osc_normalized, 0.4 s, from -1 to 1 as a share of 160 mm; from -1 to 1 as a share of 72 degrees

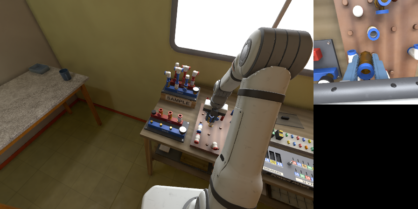R 533 -108 99, -1 0 -100, -31 -95 1, 26. Base. Camera 4 156 743, 69 5 -72, 8 -100 0

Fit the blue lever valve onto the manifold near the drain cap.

[0.026, 0.586, 0.033, 0.000, 0.000, 0.000, 0.99, 0.000, 0.000, 0.000]
